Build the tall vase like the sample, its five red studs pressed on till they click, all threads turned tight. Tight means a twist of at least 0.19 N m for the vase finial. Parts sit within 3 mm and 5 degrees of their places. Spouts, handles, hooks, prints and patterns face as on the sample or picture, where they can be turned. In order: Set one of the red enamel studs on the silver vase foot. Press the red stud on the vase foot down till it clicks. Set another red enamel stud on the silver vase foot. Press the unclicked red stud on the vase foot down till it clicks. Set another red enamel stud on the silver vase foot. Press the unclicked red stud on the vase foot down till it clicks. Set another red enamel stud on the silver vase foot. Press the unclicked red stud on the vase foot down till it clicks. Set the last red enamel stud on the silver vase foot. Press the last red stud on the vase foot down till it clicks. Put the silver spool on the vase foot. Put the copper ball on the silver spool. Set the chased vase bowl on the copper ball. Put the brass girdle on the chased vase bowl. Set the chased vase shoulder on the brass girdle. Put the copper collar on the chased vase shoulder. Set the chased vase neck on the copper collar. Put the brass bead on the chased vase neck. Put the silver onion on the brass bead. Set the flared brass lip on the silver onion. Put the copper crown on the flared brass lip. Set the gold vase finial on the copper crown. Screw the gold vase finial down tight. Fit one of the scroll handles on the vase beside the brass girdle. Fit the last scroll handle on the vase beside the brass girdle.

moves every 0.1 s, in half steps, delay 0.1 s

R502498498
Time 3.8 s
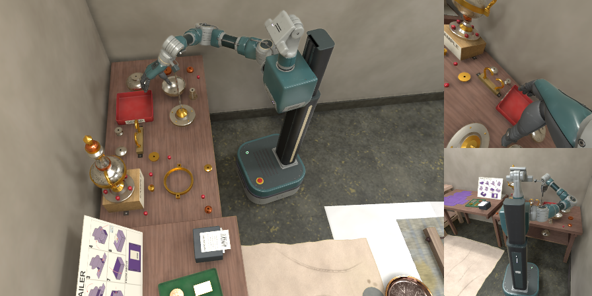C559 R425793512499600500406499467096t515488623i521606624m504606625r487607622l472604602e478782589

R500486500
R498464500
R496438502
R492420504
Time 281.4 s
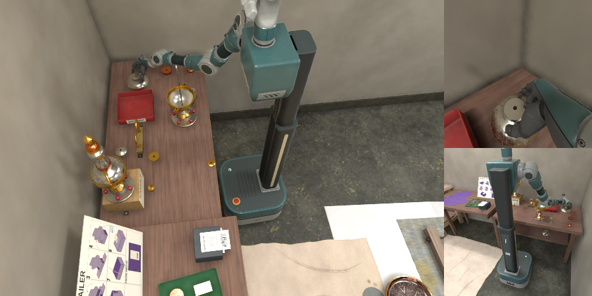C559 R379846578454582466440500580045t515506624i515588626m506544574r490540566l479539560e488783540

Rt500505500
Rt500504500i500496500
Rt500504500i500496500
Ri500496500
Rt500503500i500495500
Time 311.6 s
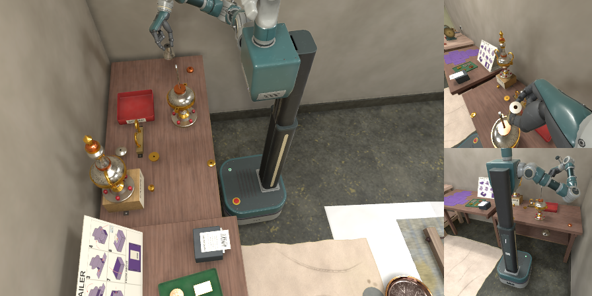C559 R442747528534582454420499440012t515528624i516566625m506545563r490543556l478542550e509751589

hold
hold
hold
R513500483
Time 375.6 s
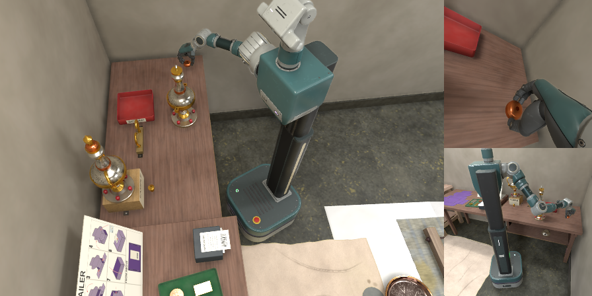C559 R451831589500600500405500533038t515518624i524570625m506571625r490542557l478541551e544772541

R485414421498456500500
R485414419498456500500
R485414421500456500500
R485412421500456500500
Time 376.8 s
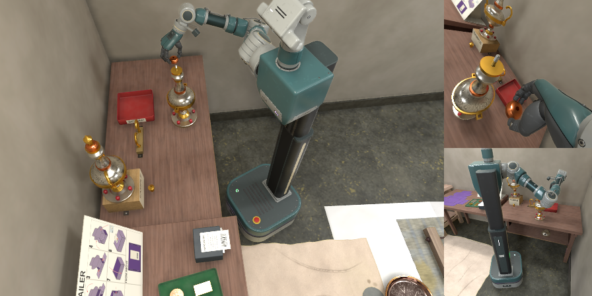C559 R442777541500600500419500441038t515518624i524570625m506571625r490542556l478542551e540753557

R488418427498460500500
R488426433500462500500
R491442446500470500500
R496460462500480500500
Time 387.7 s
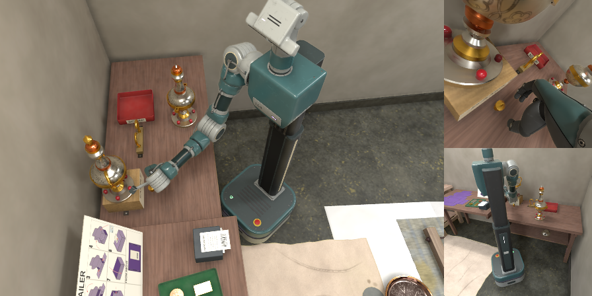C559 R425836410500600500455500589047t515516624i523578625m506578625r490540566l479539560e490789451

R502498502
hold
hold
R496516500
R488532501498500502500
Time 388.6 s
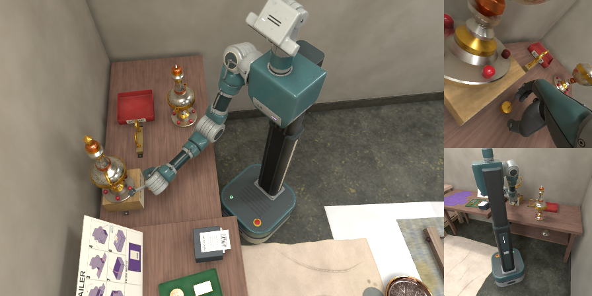C559 R421846410500600500455500589047t515516624i523578625m506578625r490540566l479539560e488788449

R494522500
R494520500
hold
hold
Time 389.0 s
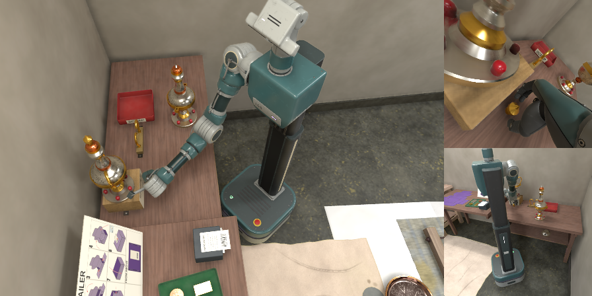C559 R418851410499600500455500589047t515516624i523578625m506578625r490540566l479539560e487786448

R502498500
Rt500505500i500496500m500495500
hold
Rt500505500i500496500m500495500
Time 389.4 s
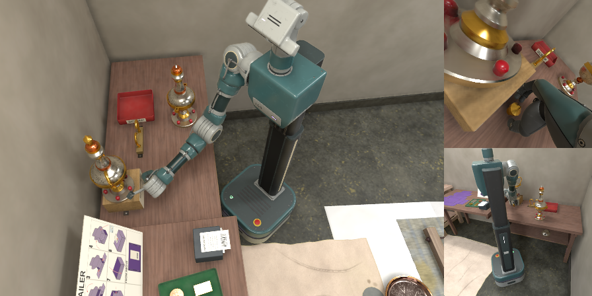C559 R418851410499600499455500589043t515518624i523576625m506576625r490540566l479539560e487786448

Rt500504500i500496500m500495500
Rt500503500i500496500m500495500
Rt500503500i500496500m500495500
Rt500503500i500496500m500495500
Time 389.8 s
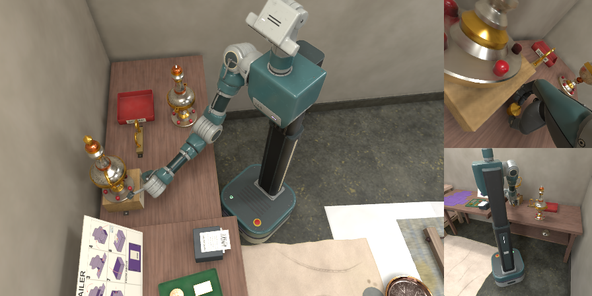C559 R418851410499600499455500589032t515523624i523571625m506569625r490540566l479539560e487786448

Rt500503500i500496500m500495500
Rt500504500i500496500m500495500
Rt500499500i500496500m500497500
Ri500496500m500500499
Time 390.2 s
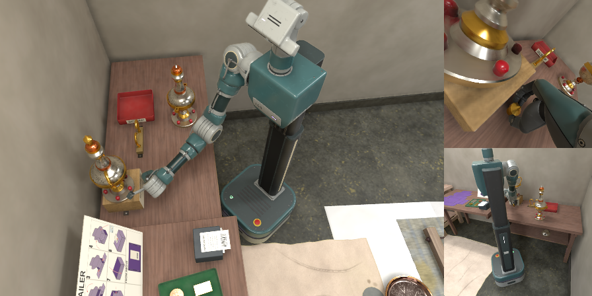C559 R418851410499600499455500589026t515525624i524566625m506565626r490540566l479539560e487786448

Ri500498500
Rt500510498m500496498r500500499l500500499
Rt501518496i499496499m500491498r500500497l500500497
Rt501514497i499497499m500493498l501500497
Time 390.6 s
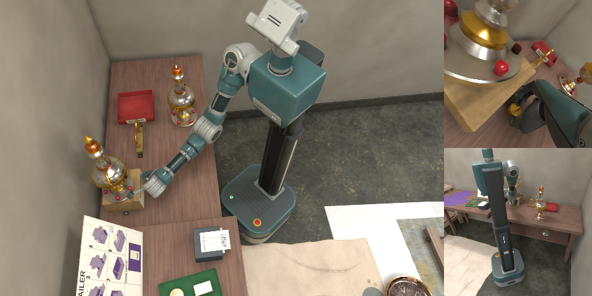C559 R418851410499600499455500589024t515526624i524565625m506564625r490540565l478539559e487786448

Rt501514497i499495498m500492498r500500497
Rt501515496i499494498m499492497r500500497l501501498
Rm499491497l501500498
Rt501516496r500500497l500500498
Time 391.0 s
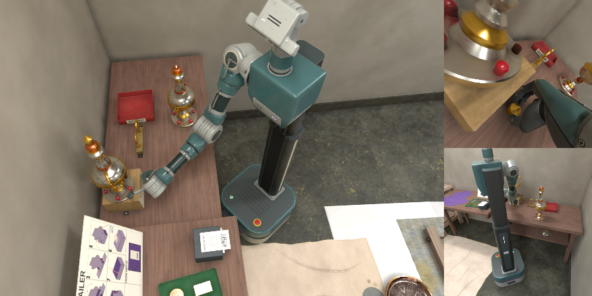C559 R418851410499600499455500589023t515526624i523565625m506564625r490540562l479540556e487786448

Rr500500497l500500498
Ri499493498m500491496l500500498
R508488502t501517495r500501497l500501498
R518470503l500501498
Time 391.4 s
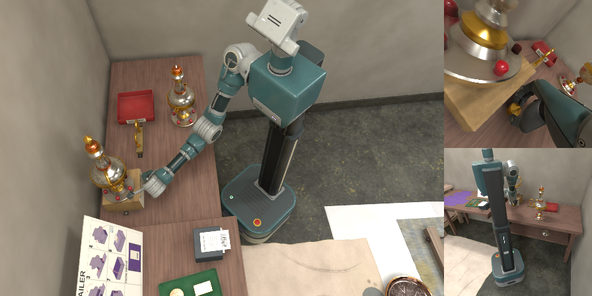C559 R418850410499600499455500589023t516526624i523565625m506564625r490540559l479540554e487786448

R530448502500498500500t501518495l500501498
R542430501500490500500m500490496r500501499
R540424498500476500500t501520494i499491497m500489495l500501499
R528430494500462500500r499501499e507512546
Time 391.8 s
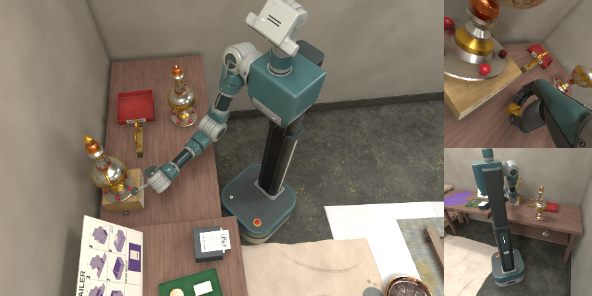C559 R425839410499600499451501587023t516527624i523565625m506564625r490541557l478541551e491790452

R515436491500452500500r499501499e493508549
R511440489502448500500i499492498r499501499e489504547
R511442489502448500500e487502545
R511440487500448500500e483498543
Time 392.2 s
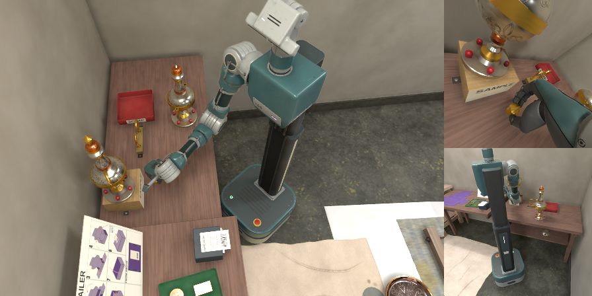C559 R429824408499600500421500561022t516527624i524564625m506564625r490542556l478542551e491792464

R509438489500448500500e479496543
R507434492500448500500e475492544
R506432494500448500500e468490542
R504430496500448500500
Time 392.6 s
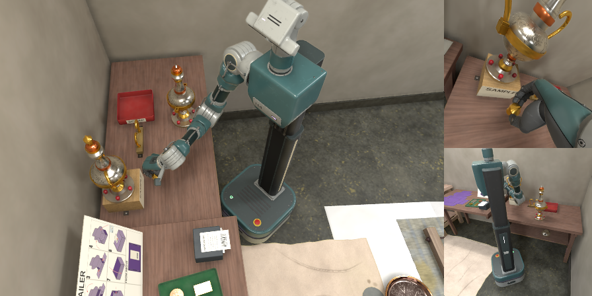C559 R430812407499600500405500531022t516527624i524564625m506564625r490542556l478542551e487791471

R502426498500448500500
R500420500498448500500
R498418502498448500500
R496416504500448500500
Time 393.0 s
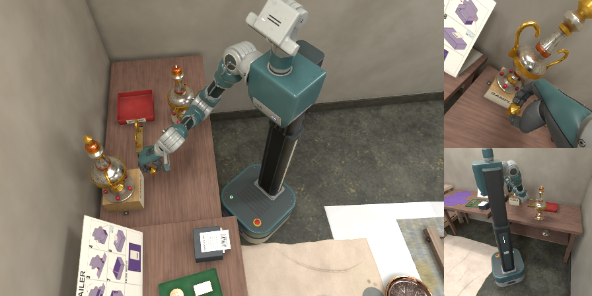C559 R430797406499600499400499492022t516527624i524564625m506564625r490542556l478542551e480787479

R494412506500448500500e445464525
R493408508500448500500
R491408509500450500500
R491410509500452500500
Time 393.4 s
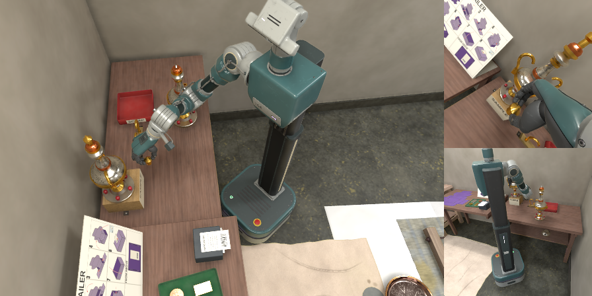C559 R428778408499600500411499455022t516527624i524564625m506564625r490542556l478542551e469780484

R494424508500458500500
R498444506500470500500
R500466504500482500500
R500484502
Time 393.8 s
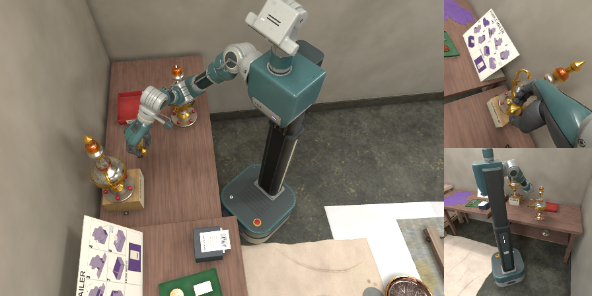C559 R426764410499600500426499433022t516527624i524564625m506564625r490542556l478542551e460773485

R502494500
hold
hold
hold
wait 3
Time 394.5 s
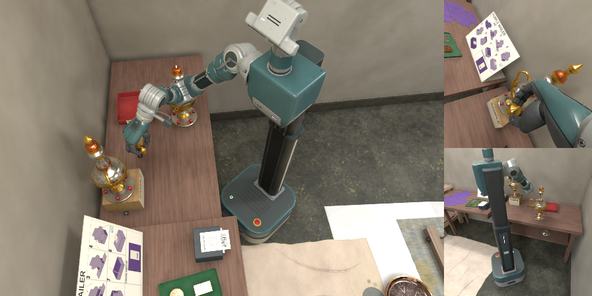C559 R426763410499600500427499432022t516527624i524564625m506564625r490542556l478542551e459772484

hold
R504500500
hold
R504498500
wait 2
R504494500
R504482500e500484502
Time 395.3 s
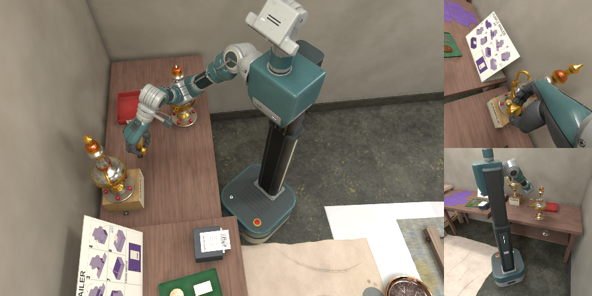C559 R426763410499600500427499432022t516527624i524564625m506564625r490542556l478542551e459772484

R504466500e500466504
R504452500e498454502
R504444500e494452498
R504450500e496456498
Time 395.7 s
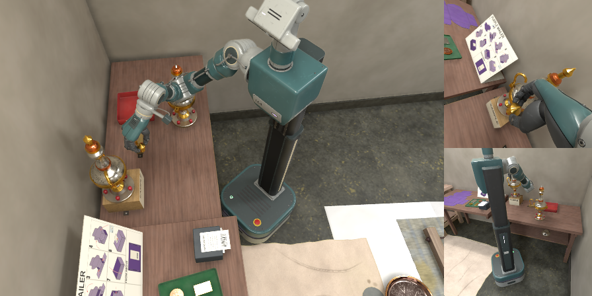C559 R426755410499600500427499432022t516527624i524564625m506564625r490542556l478542551e458763484

R502456500e500460500
R502458500e502460502
R504456500e502458504
R504458500e502458506
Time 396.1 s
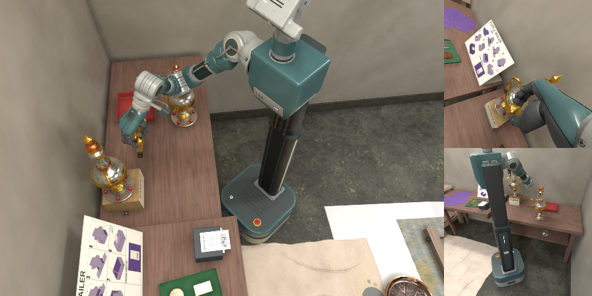C559 R426747410499600500427499432022t516527624i524564625m506564625r490542556l478542551e458757484

R504466500e506460508
R504480500e506476508
hold
hold
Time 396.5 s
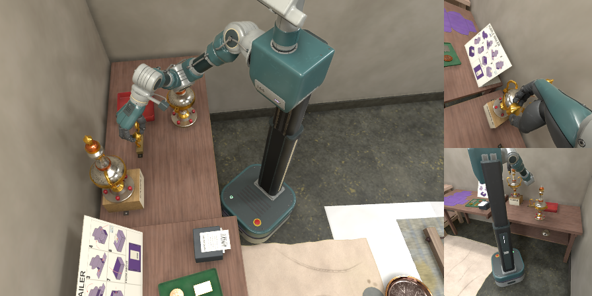C559 R426740410499600500427499432022t516527624i524564625m506564625r490542556l478542551e459749485

hold
hold
hold
Rt500520494m499488495r500501500 B496499495
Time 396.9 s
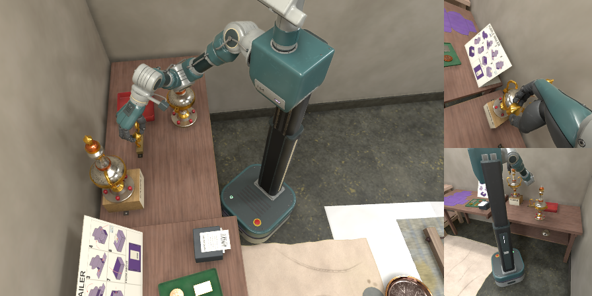C559 R426740410499600500427499432022t516527624i524564625m506564625r490542556l478542551e459749485

B486496483
B472493466
R507494510498500500500 B458490450
B449488438
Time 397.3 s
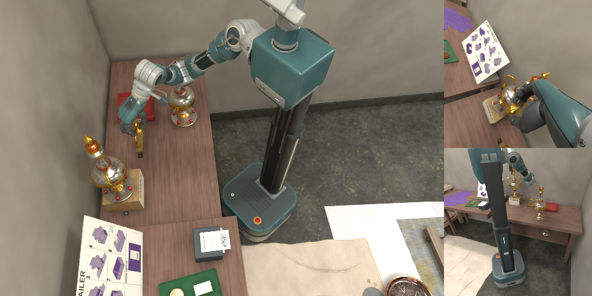C559 R427741424499600500423500436022t515527624i524564625m506563625r490543556l478542551e468749503

B444487432
B443487431
B446488435
B454490444
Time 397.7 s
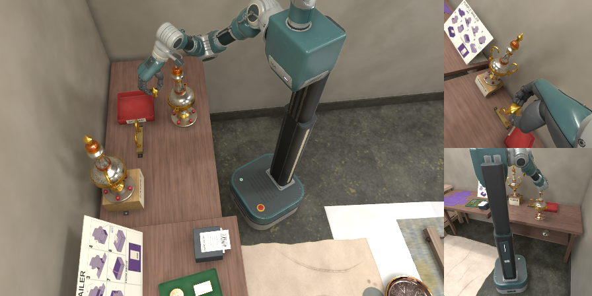C559 R439740472499600499412499453022t515527624i524564625m506563625r490543556l478542551e494749539

B465492456
B477495472
B491498488
hold
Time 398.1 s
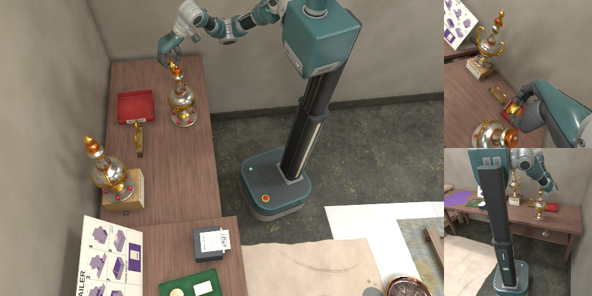C559 R450740496499600499407499463022t515527624i523564625m506563625r490543556l478542551e508749553

hold
hold
hold
hold
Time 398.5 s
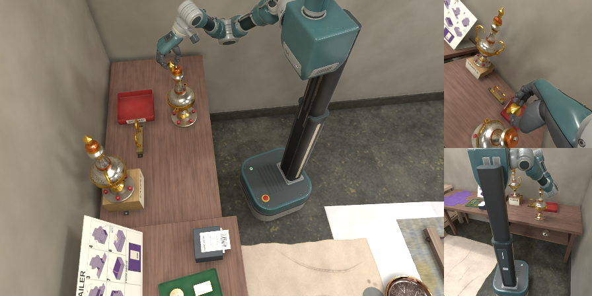C559 R448741495499600500407499464022t515527624i523564625m506563625r490543556l478542551e508749553

hold
hold
hold
R502500504500488500500
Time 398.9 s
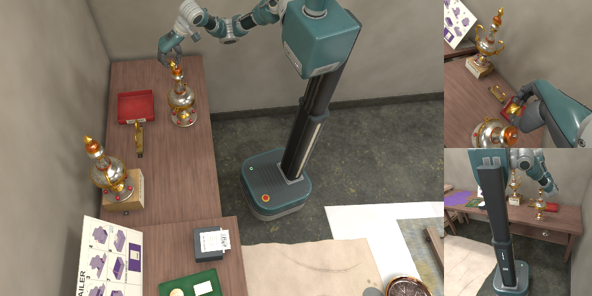C559 R450740496499600500407499464022t515527624i523564625m506563625r490543556l478542551e508749553

R505502512500474500500
R505506520500462500500
R505508522500456500500
R503506522500452500500
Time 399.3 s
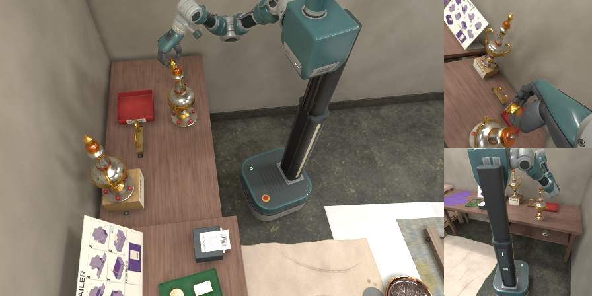C559 R450742499499600500416499445022t515527624i523564625m506563625r490543556l478542551e511748560

R503506522500450500500
R505508522500450500500
R505508522500450500500
R505508522500450500500
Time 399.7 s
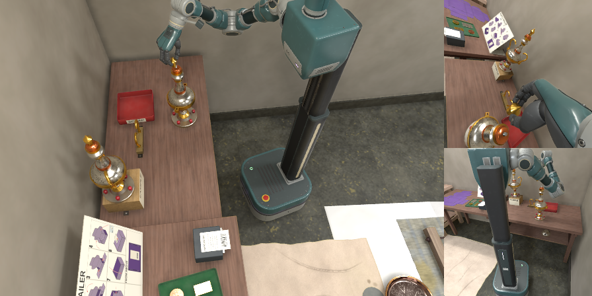C559 R450743504500600500438500421022t515527624i523564625m506563625r490543556l478542551e513746564

R503506522500450500500
R503506522500450500500e490488505
R503508522500450500500e488486505
R505508522500450500500e487470521
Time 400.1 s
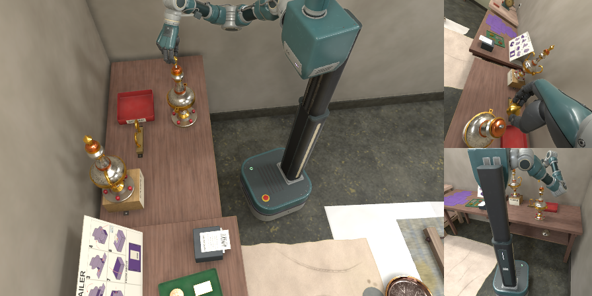C559 R450746509500600500476500403022t515527624i523564625m506563625r490543556l478542551e511742567

R505508522500452500500e486460527
R505506522500452500500e484456527
R505506520500454500500e481452525
R503504518500462502500e485458521
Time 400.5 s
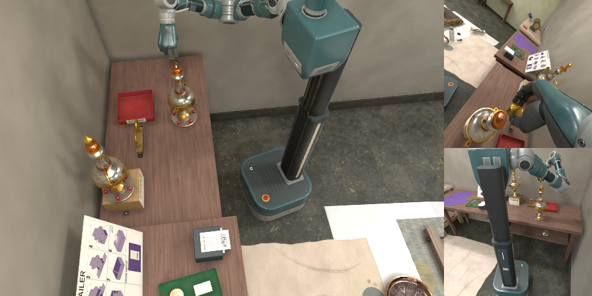C559 R451748514500600500512500401022t515527624i523564625m506563625r490543556l478542551e508733573

R503504514500472500500e489474509
R504502506502484500500
R504498500m500487494
hold
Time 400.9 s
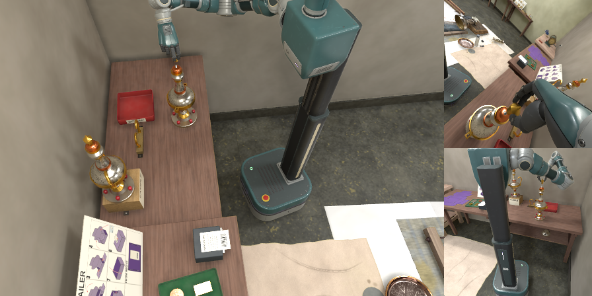C559 R451749517500600501529501404022t515527624i523564625m506563625r490543556l478542551e506730574

hold
hold
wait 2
R502512496
R500524494498500500500
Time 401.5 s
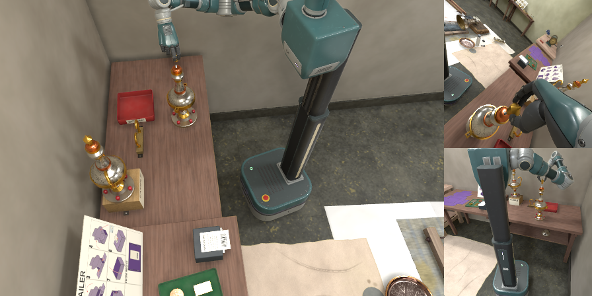C559 R451749517500600501529501404022t515526624i524564625m506563625r490543556l478542551e506730574

R500524494
R502518498
R504514498500500502500
R504510498
